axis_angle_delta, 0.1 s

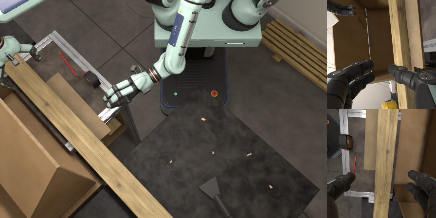R 458 -735 1194, 0 0 -100, 71 -71 0, 116, tips 0 -70 177, 15 68 178, -15 68 178. L 555 -410 1101, 51 -84 -21, -12 17 -98, 30, tips 0 27 177, 15 -25 178, -15 -25 178. Camera 961 -200 2164, -34 -1 -94, 0 100 -1

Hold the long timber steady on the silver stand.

right position: 0.0 0.0 -0.4; gripper: 11.6; thumb: 0.0 -0.1 0.1; index: 0.0 0.0 0.0; middle: 0.0 0.0 0.0
left position: 0.0 0.1 -0.5; rotation: -0.15 0.98 0.11 0.2; gripper: 3.0; thumb: 0.0 0.0 0.0; index: 0.0 0.0 0.0; middle: 0.0 0.0 0.0
